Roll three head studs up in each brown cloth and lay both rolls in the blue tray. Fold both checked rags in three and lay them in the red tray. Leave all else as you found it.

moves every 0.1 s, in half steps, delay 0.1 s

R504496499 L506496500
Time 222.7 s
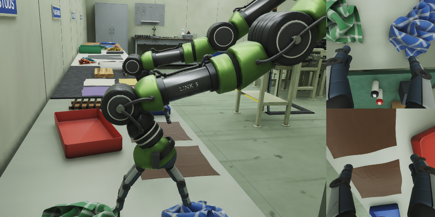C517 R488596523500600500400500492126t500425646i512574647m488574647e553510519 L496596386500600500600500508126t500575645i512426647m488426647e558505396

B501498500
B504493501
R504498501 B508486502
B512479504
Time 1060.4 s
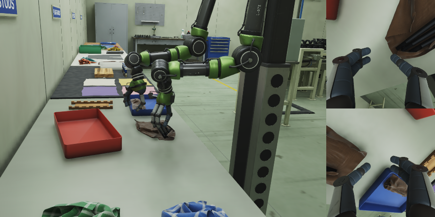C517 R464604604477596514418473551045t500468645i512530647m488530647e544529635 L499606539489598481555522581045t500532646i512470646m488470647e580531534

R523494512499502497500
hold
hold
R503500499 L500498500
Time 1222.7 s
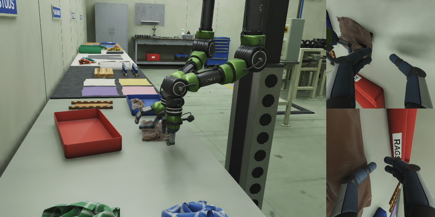C517 R474615564419556481446417488017t500482646i512516647m488516646e552531638 L506612520487581557517559421040t500529646i512472647m488472647e586531535

R491504501
hold
hold
Rt500497501
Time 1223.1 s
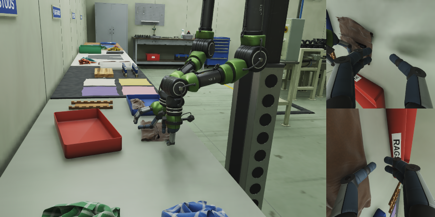C517 R473614564419556482446417488018t500481646i512516647m488516646e551531637 L506612520487581557517559421040t500529646i512472647m488472647e586531535

hold
hold
Rt500498500
hold
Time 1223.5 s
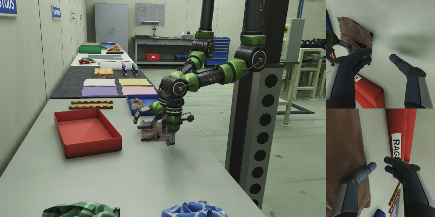C517 R472615564419556482446417488017t500482646i512516647m488516646e551531636 L506612520487581557517559421040t500529646i512472647m488472647e586531535

hold
R505504504t500497501
R507504504
R511504506
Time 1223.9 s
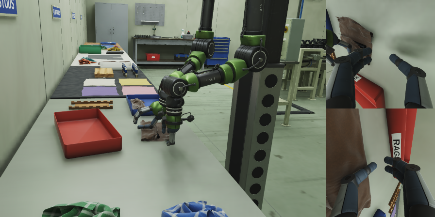C517 R473615564419556482446417488016t500483645i512516647m488516646e551531636 L506612520487581557517559421040t500529646i512472647m488472647e586531535

R513504506
hold
hold
hold
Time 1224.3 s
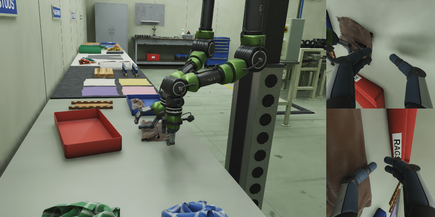C517 R474615564419555481446417488016t500483646i512516647m488516646e552531637 L506612520487581557517559421040t500529646i512472647m488472647e586531535

hold
R503492503t500495500i500502500m500502500
R505486504499502502500
R503476503499502504500t500495500
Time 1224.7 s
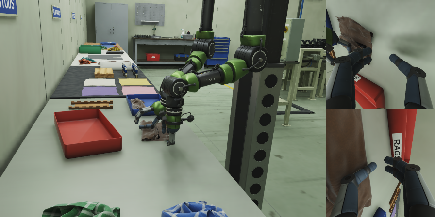C517 R474614564419556482446417488020t500480646i512517647m488518646e552531638 L506612520487581557517559421040t500529646i512472647m488472647e586531535

R503470503499502502500t500498500
R508470503503502492500t500502500
R513476504505500478500t500503500
R523480508508500469500
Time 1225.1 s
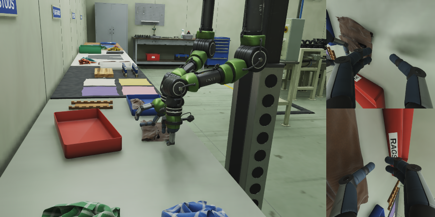C517 R475610565419556483445417488022t500479646i512518647m488518646e553531639 L506612520487581557517559421040t500529646i512472647m488472647e586531535

R533484509508500463500
R542486512509500461500
R551488513509500459500
R554490514509500459500
